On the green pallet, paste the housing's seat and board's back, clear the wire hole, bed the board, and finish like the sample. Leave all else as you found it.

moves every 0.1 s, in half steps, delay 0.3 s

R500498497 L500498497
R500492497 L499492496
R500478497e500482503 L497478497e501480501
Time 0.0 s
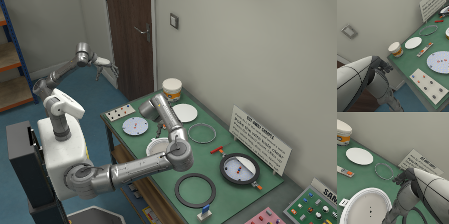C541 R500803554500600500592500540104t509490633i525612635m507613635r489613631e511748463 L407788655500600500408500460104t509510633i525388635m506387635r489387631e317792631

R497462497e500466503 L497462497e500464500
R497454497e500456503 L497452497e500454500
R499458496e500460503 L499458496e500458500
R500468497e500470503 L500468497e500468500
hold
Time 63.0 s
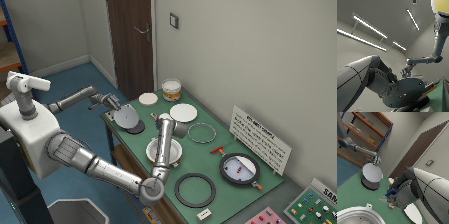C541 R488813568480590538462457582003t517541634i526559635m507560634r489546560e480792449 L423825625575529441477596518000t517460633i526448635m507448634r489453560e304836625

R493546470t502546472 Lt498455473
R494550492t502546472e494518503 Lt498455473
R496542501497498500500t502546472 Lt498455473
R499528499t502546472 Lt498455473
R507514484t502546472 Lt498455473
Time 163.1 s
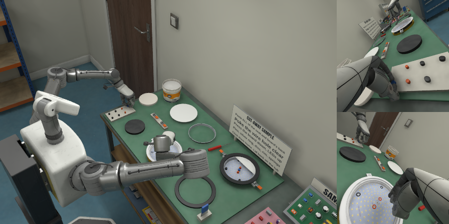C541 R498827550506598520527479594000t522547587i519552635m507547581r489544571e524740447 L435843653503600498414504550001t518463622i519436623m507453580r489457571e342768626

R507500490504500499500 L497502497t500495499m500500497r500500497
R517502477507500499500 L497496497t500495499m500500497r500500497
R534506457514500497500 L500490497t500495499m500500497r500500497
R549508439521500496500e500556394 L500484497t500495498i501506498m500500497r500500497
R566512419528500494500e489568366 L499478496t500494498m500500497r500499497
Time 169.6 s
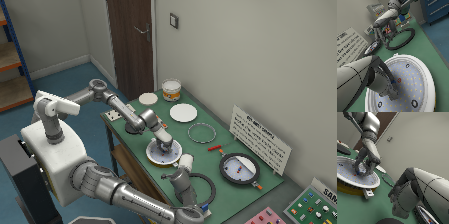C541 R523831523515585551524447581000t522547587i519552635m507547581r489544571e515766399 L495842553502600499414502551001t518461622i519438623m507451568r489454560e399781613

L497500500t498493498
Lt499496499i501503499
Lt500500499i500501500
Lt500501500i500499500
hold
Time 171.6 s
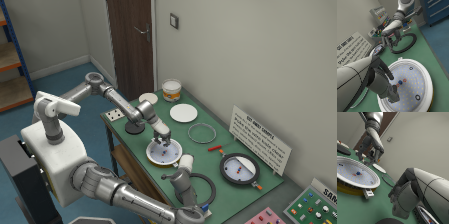C541 R523831523515585551524447581000t522547587i519552635m507547581r489544571e515766399 L490829558502600499414502551007t517466622i518432624m507453579r489456571e393770618

L405484600e388452519
R493496504499500501500e503502506 L409490604e393458510
R485494513496500501500e512488523 L413496608e402466502
R469490526489500503500e522470544 L420506613
R454486541482500504500e530452572 L428514620e459490496
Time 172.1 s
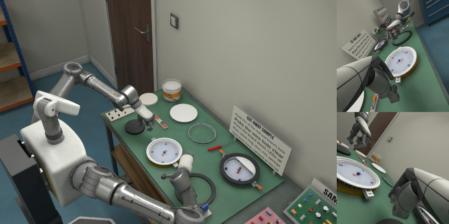C541 R523831523515585551524447581000t522547587i519552635m507547581r489544571e515766399 L466824583502600499413502550007t517466622i518432624m507453580r489456571e363760627

R440484553477500506500e535440596 L435522621500500503500e448498493
R431482561475500506500e534434614 L442528622501500501500e460512495
R427482563473500507500e525432626 L447534616e477518497
R427482563472500506500 L454530609e491516497
R440494561476500504500 L463524587
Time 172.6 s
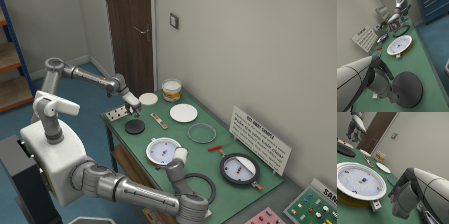C541 R514829531511590541525457587000t522547587i519552635m507547581r489544571e521757412 L447826613501600499413501550007t517466622i518432624m507453580r489456571e341754626

R460516561483500503500 L475516560
R481528551 L486510531
R493526535
R500514517
R499504504
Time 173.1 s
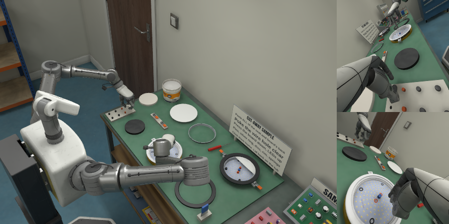C541 R497829548506598521527478594000t522547587i519552635m507547581r489544571e525744444 L436834639501600499414501550007t517466622i518432624m507453580r489456571e336758626

hold
R499500499500500500500
hold
hold
hold
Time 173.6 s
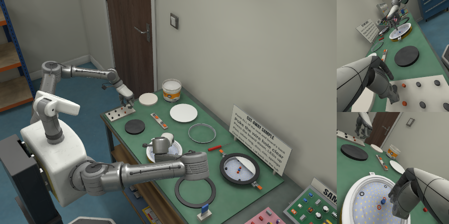C541 R497833553506598520527479594000t522547587i519552635m507547581r489544571e525747450 L435834640500600500414501550007t517466622i518432624m507453580r489456571e336758626

hold
R503498494 L501496496
R503498494
L501498496
hold
hold
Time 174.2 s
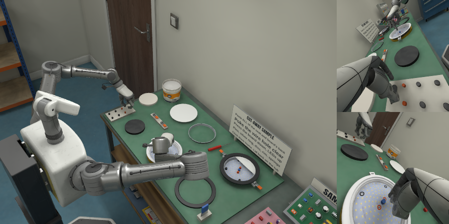C541 R497833553506598520527479594000t522547587i519552635m507547581r489544571e525747450 L435834640500600500413500550007t517466622i518432624m507453580r489456571e336758626

R494506494
R490516493 L499498496
R489522492e501520507 L491508492
R491524492e501518507 L484520487500500497500
R493522490 L481528485499500496500
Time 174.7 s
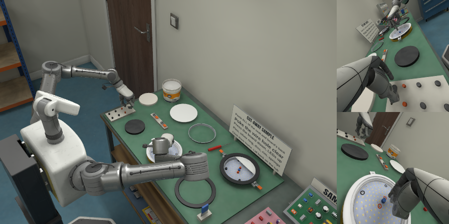C541 R496834552506598520527479594000t522547587i519552635m507547581r489544571e525748450 L436834640500600500414500550007t517466622i518432624m507453580r489456571e337759626

R496520490 L484530487497500497500
R497526486i500498499 L490528493497500497500
R498534484i500498499 L497522497
R500538486i500497499 L501518499
R501542487 L503512500t500499500i500502500
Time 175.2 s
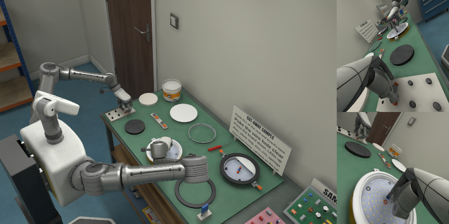C541 R495838551506598521527478594000t522547587i519555635m507547581r489544571e525752450 L432840637503600498414503550007t517466622i518432624m507453580r489456571e334760625

R501544490494502503500 L503506500t501496500i501504500
Ri501493498
Ri501491497 L500506500t500496501i500504501
Ri501490497 Lt501497501i500504501
Ri502489497 Lt500496501i500504501
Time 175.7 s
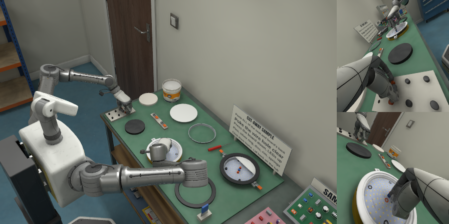C541 R494838550507597524527475593000t522547587i517560637m507547581r489544571e526755448 L432843637504600498414504550004t517464622i519434623m507453580r489456571e334763625

Ri502488496 Lt501495500i501505500
Ri502487496 Lt500499499i500502499
Ri502486495 Lt500496498i501504498m500500498r500500498
Ri502486495 Lt500494497i501507496m500500496r500500497
R501540493i503484495 Lt500493498r500500497
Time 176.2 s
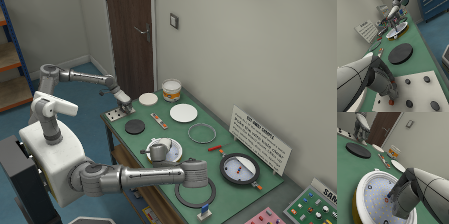C541 R494838550507597524527475593000t522547587i517558636m507547581r489544571e526755448 L432843637504600498414504550000t518459623i519437624m507453580r489456571e334763625

R503530497 L500502500t500494498i501506498m500500497r500500497
R504516501i503483494 L500496500t500494498m500500497r500500497
R503496506e497474520 L500490500501500501500t500494498m500500497r500500497
R501474504e496460516 L500484497t500494498m500500497r500500497
R504446487i502489495e496444490 L499478496t500495499m500500497r500499497
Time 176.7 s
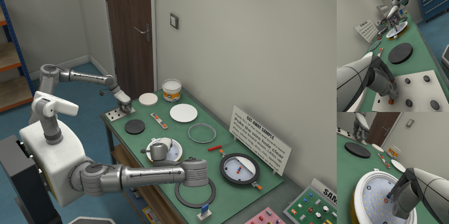C541 R495838551506597523527476593000t522547587i519554635m507547581r489544571e526755448 L432843637503600498414504550000t518459621i519438622m507453575r489456567e334763625

R511428466501500499500i500499500e495442456 L497472494t500498500i500503499m500500497r500499497
R531446440508500497500i500502501e496476415 L499464493i500502500m500499498
R550478423518500496500i499503501e497520374 L506458489t500498499m500499500r500499500
R570504409527500493500e489556346 L522462469t500498499r500500501
R581522403531500491500i500502501e474576338 L538472444t500497499i500504498m500500502r500500502
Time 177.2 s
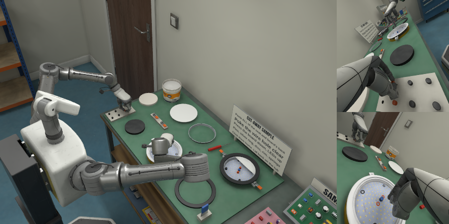C541 R497827547506597522527477593000t522546587i520546632m507547581r489544571e525744445 L432839637503600498414503550000t518460622i519438623m507453570r489455562e333761625

R577528407531500491500i499504502e462582353 L546482430
R566528419527500493500i500502501e458572380 L549486425e535492507
R546522442518500496500i499502501 L554490419
R528514463511500497500 L557494413
R514508483 L560498407t500496499
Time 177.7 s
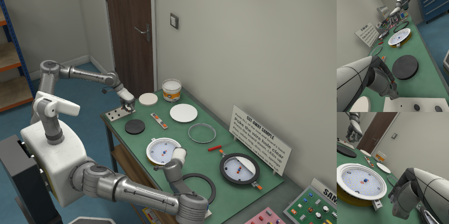C541 R515829526513589545525454585000t522547587i519550634m507547581r489544571e520756408 L440831625503600499413503550000t518460622i519438623m507452572r489455564e335757626

L563498407500500500500t500497499
L563498407t500497499
L561498406t500497499e578516501
L561498406t500496499
L561496406t500495499i501505498m500500499r500500499
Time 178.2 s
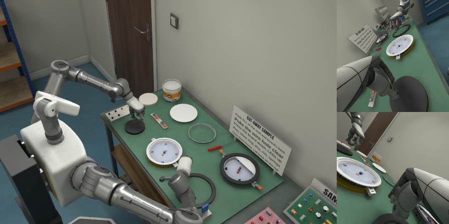C541 R521831519515585551524447581000t522547587i519550634m507547581r489544571e514764396 L456830602502600499414502550000t518460622i519438623m507452572r489455564e348758627

L561498406t500494498m500500498r500499498
L563498407500500500500t500496498m500499497
L561498409t500495498i501506497r500499498
L561498409t500494498
L559500412t500493498i501507497m500500499
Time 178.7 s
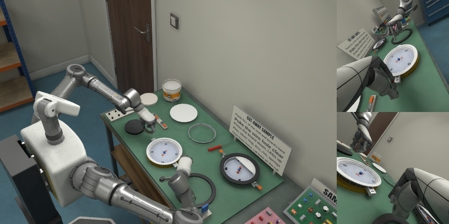C541 R521831519515585551524447581000t522547587i519550634m507547581r489544571e514764396 L473830577502600499413502550000t518459622i519438623m507452570r489454562e369764626

L552506419t500493498
L539520437501500499500t500493498e562526468
L525534457t500493498r500500499
L515538473
L508534483
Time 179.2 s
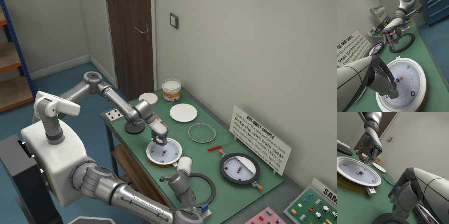C541 R521831519515585551524447581000t522547587i519550634m507547581r489544571e514764396 L489831554501600499414501550000t518459622i519438623m507451568r489454561e392771618

L503518491t500496498i501505498
Lt500498499i501503499m500500501r500500501
Lm500501502r500501502
Lt500497499m500501503r500501503
Lt500497499
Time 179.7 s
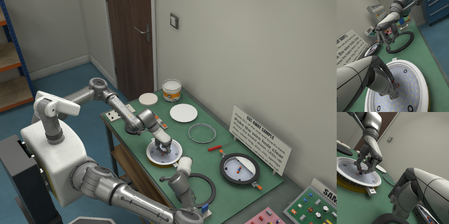C541 R521831519515585551524447581000t522547587i519550634m507547581r489544571e514764396 L493838549501600499414501550000t518459622i519438624m507451568r489454560e399778614

hold
R496498501 L497500503
R494498503 L496500504
hold
hold
hold
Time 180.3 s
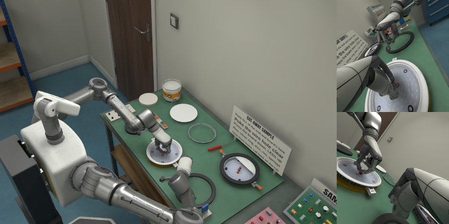C541 R521831519515585551524447581000t522547587i519550634m507547581r489544571e514764396 L493839549501600499414501550000t518460622i519438624m507452571r489455563e399778614

L497502497
L497504497499500499500
L497506497
L497506497
hold
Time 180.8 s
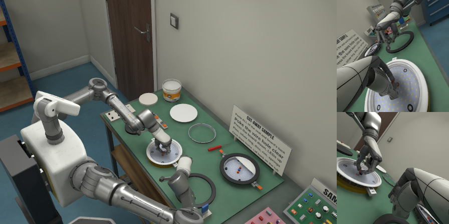C541 R521831520515585551524447581000t522547587i519550634m507547581r489544571e514764396 L493839549501600499414502550000t518460622i519438624m507452571r489455563e399778614

hold
hold
L497502500
L496504501
L496504501
L497504500
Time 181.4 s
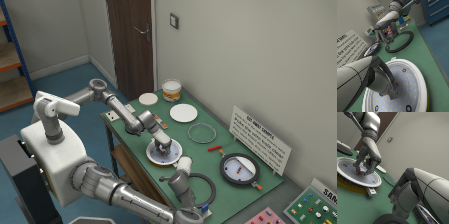C541 R521831520515585551524447581000t522547587i519550634m507547581r489544571e514764396 L493840549502600499414502550000t518460622i519438624m507452571r489455563e399780613

L497504500
L497502500
hold
hold
L499500499
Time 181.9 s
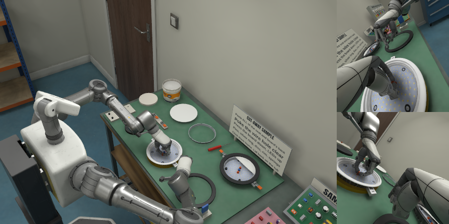C541 R521831520515585551524447581000t522547587i519550634m507547581r489544571e514764396 L493842549502600499414502550000t518460622i519438624m507452571r489455563e398781613

L499502499i500502499m500500501r500500501
Lt500499500i500501500r500500501
Lt500501500i500499500m500500499r500500499
Lm500500499r500500499
Lt500501500i500499500
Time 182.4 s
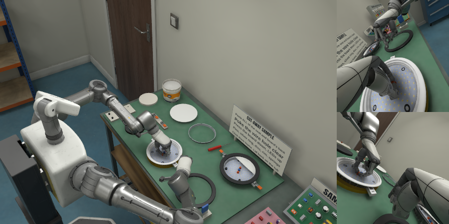C541 R521831520515585551524447581000t522547587i519550634m507547581r489544571e514764396 L493842549502600499413502550000t518460622i519438624m507452572r489455564e398781613

Lt500501500i500498500
Lt500503500i500496500
Lt499504500
Lm500500502r500500501
Li499499500m500501505r500501505
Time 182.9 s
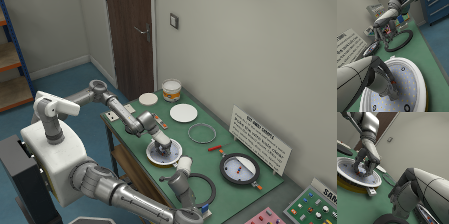C541 R521832520515585551524447581000t522547587i519550634m507547581r489544571e514764396 L493842549502600499414502550002t518462622i519436624m507452571r489455563e399781613

L497496500m500500506r500501506
L497490500m499500506r500501505
L497482500r500501503
L497468500r500501502
L496456504m500500501
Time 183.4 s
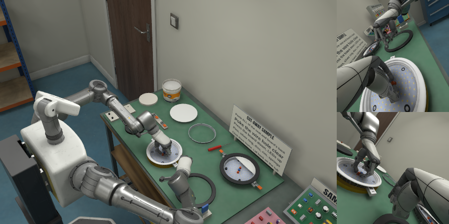C541 R521831520515585551524447581000t522547587i519550634m507547581r489544571e514764396 L493842549502600499414502550006t517466622i518433624m507453577r489456568e399781613

L483446517m500500501
L469442534
L444454563
L425470588e407454543
L413480600e393452541
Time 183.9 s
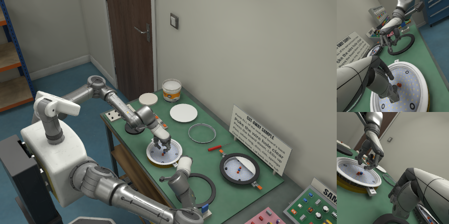C541 R521832520515585551524447581000t522547587i519550634m507547581r489544571e514764396 L491832551502600499413502550007t517466623i518432624m507453580r489457571e397775615

L410482603
L413482603500500503500
L413484606
L416490605
R496498501 L419496611
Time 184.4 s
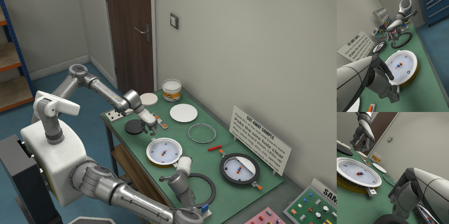C541 R521831520515585551524447581000t522547587i519550634m507547581r489544571e514764396 L471825575503600499413503550007t517466623i518432624m507453580r489457571e373763625

R489496509497500500500 L425504614
R479492519493500501500 L430510617e436478494
R462486536487500504500 L435518618501500504500
R445484547480500506500 L442522619
R434482556475500506500e538442601 L445528619
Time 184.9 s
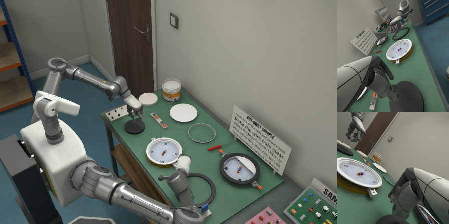C541 R520831521514586550524448582000t522547587i519550634m507547581r489544571e515764397 L450824603502600499414502550007t517466623i518432624m507453580r489457571e345754627

R428480562473500507500e534436623 L445528619
R427480563473500507500 L446526612
R431486561475500506500 L451524598
R450504560480500503500 L467516571
R471524558487500502500e505494603 L481508543
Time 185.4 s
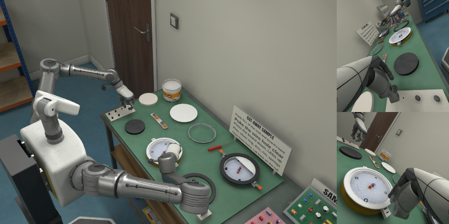C541 R504828534508594532527467590000t522547587i519550634m507547581r489544571e523752418 L435831635501600499413501550007t517466623i518432624m507453580r489457571e335755626

R491528544e501508574 L492502517
R497522525e502516538
R499510510501500501500
hold
hold
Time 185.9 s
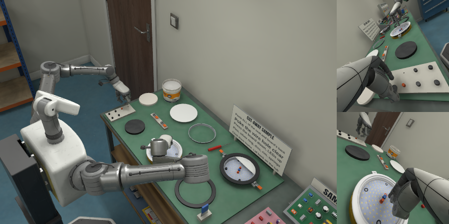C541 R495832548506598520527479594000t522547587i519550634m507547581r489544571e525746445 L429834650500600499413501550007t517466623i518432624m507453580r489457571e335759626

hold
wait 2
R501498496 L501496496
R503500494 L503496494
hold
hold
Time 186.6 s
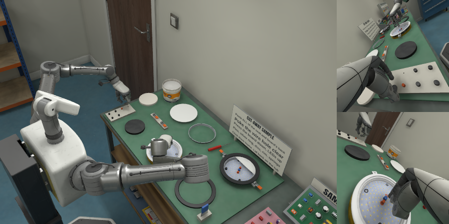C541 R495832549506598520527479594000t522547587i519550634m507547581r489544571e525748447 L429834649500600499413500550007t517466623i518432624m507453580r489457571e335759626

hold
R493506496
R489516494 L499500496
R489522492 L493510493501500499500
R493522490 L486520489500500497500
R494522489 L483528486499500496500
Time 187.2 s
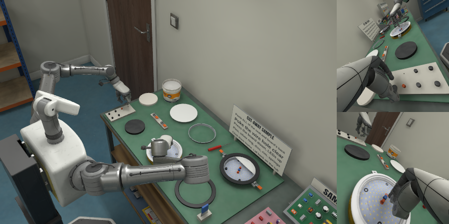C541 R495833549506598520527479594000t522547587i519550634m507547581r489544571e525749447 L429834649500600499413500550007t517466623i518432624m507453580r489457571e335759626

R496520490 L484530487499500496500
R496526487i500501500 L489526492
R498532487i500501500 L496522496e507512501
R500536486i500499500 L501518499e511504503
R500542486 L501512499t500498500i500502500e507504501
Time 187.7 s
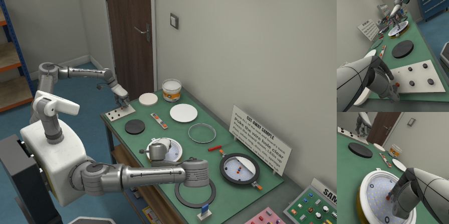C541 R493838547506598521527478594000t522547587i518552635m507547581r489544571e526754446 L426840647503600499414503550007t517466623i518432624m507453580r489457571e332761625

R500542489 L500508500t501495500i500505500
Ri501494498
L501508501499500501500t501496500
Lt501496501i501504501
Ri502491497
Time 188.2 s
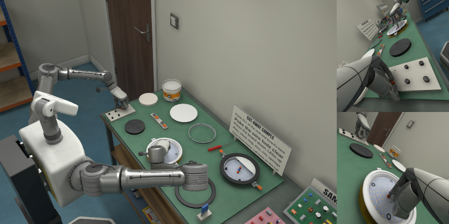C541 R492838546507597523526476593000t522547587i518557636m507547581r489544571e526756444 L425843646503600499414504550004t517464622i518434623m507453580r489457571e333762625

Ri502489496 Lt500501500i499500500
Ri502488496 Lt500498498i500502498m500500499r500500499
Ri502487496 Lt500495497i500505497m500500497r500500497
Lt500494498i501507498m500500496
R501540493 Lt500494499i501506499r500500497
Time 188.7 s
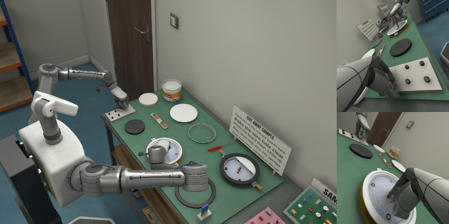C541 R492838546507597524526475593000t522547587i518557636m507547581r489544571e526757444 L426843646503600498413504550000t518460622i519437624m507453580r489457571e333762625

R501530496i502489496 L501500499t500494499m500500497r500500497
R503516500i502489496e499486521 L501496499t500494499m500500497r500500497
R503498506i502489496e499472521 L500490497
R504476504 L500482497t500494498m500500497r500499497
R506446489i501492497 L500474497t501493497i501507497m500500497
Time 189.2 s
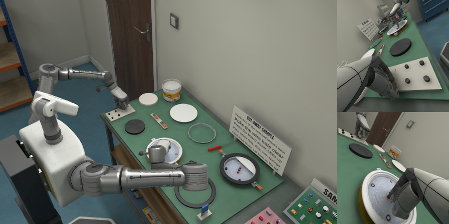C541 R492838547506597523527476593000t522547587i518554635m507547581r489544571e526756445 L426843647503600498413504550000t518459621i519438622m507453575r489457567e333762625

R511428469501500499500i499503501 L500468494t500495498i500504498m500500497r500499497
R533446452508500497500i499505502 L501464490t500497499i500502499m500499498r500499499
R559474446516500496500i499504502e495506397 L508458483m500499500
R586504441527500493500i499503501e489548377 L526462462m500499501r500499501
R603522438534500491500 L542474437m500500502r500500502
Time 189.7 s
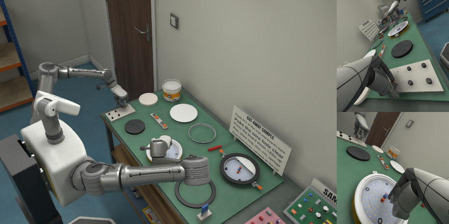C541 R494829545506598521527478594000t522547587i520546632m507547581r489544571e525746442 L426839647503600498413503550000t518459622i519438623m507453570r489456562e331760625

R600530438531500491500 L552484422e521492504
R586528447527500493500 L557486419e533492507
R560522461520500494500 L563492416e543498508
R538516476513500496500 L568498410
R518508490 L571500407
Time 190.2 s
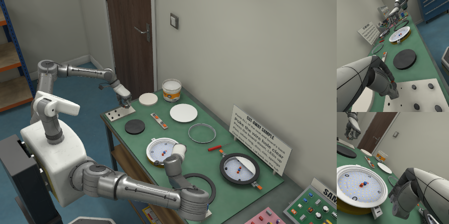C541 R516828532512590542525456586000t522547587i519551634m507547581r489544571e521758411 L434831635503600499413503550000t518459622i519437623m507452571r489455563e333756625

L574498407t500498500i501504499m500500501
L573496409t500497499
L571498407t500496499i501505498m500500499r500500499e579510502
L571498407500500500500t500495498i500506497m500499498r500499498
L571498407t501494498i501506497m500499497
